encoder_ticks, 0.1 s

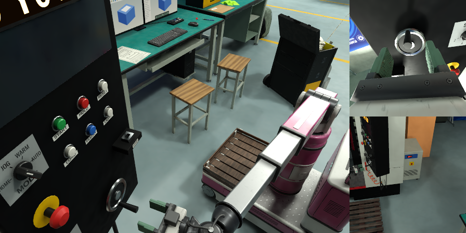R joints -87 95 192 236 -88 -70 85, 168 1018 1004, 96 29 1, -29 96 0, 64. Camera -130 1266 1693, 48 -60 -64, -78 -63 0
1060,3130,192,236,1041,1250,3011,64

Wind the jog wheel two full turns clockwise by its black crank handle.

1062,3129,193,237,1044,1251,3011,64
